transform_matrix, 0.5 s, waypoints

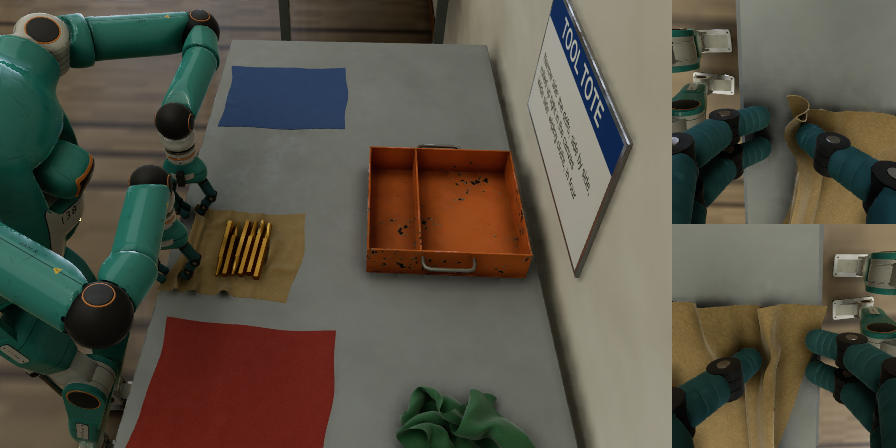R 341 -87 17, 0 -1 -100, -100 0 0, 28, tips 0 -23 145, 12 22 147, -12 21 146. L 345 95 18, 0 -1 -100, 100 0 0, 16, tips 0 17 145, 12 -17 146, -12 -16 147. Base. Camera 700 -926 1022, -3 70 -71, 100 4 0
right matrix: 0.002 -1.000 -0.003 0.341 -1.000 -0.002 -0.005 -0.087 0.005 0.003 -1.000 0.017; gripper: 0.028; thumb: 0.000 -0.023 0.145; index: 0.012 0.022 0.147; middle: -0.012 0.021 0.146
left matrix: 0.004 1.000 0.003 0.345 1.000 -0.004 -0.010 0.095 -0.010 0.003 -1.000 0.018; gripper: 0.016; thumb: 0.000 0.017 0.145; index: 0.012 -0.017 0.146; middle: -0.012 -0.016 0.147
base: 0.000 0.000 0.000

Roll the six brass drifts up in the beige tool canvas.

right gripper: 0.029; thumb: 0.000 -0.024 0.146; index: 0.012 0.023 0.147; middle: -0.012 0.022 0.147
left matrix: 0.005 1.000 0.003 0.354 1.000 -0.005 -0.010 0.096 -0.010 0.003 -1.000 0.018; gripper: 0.000; thumb: 0.000 0.007 0.145; index: 0.012 -0.009 0.146; middle: -0.012 -0.007 0.147
